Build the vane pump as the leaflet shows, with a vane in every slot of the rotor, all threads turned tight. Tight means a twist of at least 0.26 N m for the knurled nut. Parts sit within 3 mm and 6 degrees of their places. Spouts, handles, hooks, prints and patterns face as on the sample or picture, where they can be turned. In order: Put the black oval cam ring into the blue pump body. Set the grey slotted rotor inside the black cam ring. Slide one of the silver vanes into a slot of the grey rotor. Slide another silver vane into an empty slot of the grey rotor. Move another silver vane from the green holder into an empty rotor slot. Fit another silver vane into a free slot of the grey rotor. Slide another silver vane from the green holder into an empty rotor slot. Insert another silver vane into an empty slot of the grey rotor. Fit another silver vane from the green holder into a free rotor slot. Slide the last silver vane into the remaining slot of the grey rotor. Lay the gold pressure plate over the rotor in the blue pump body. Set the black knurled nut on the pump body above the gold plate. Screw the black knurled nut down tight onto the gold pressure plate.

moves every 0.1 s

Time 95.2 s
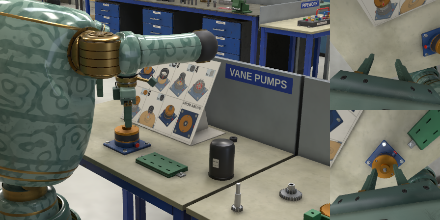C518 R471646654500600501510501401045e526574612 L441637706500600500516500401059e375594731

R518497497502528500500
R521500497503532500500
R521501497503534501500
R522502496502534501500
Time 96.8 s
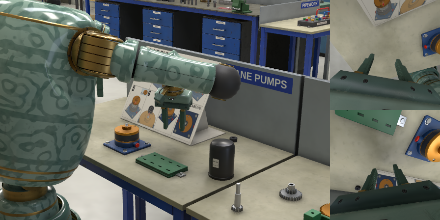C518 R509648648502599514406497535045e538589576 L441636706500600500516500401059e375594731

R522501493503534504500
R522501494503533504500
R523501494504533504500
R522501494504533505500
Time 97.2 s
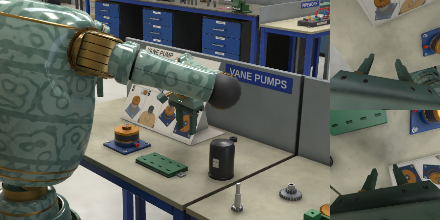C518 R519649645504598518436489576045e537593568 L441637706500600500516500401059e375594731

R521501496504534505500
R521502499504533505500
R521503501504533506500
R520503502504533507500
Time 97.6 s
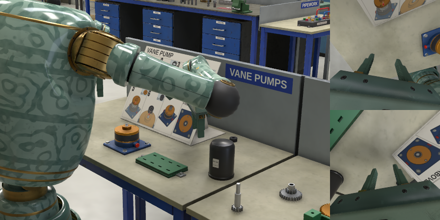C518 R528650645504598521482480596045e536597563 L441636706500600500516500401059e375594731

R519503504505533507500
R519503506505533507500
R519503507505533507500
R519504508506533508500
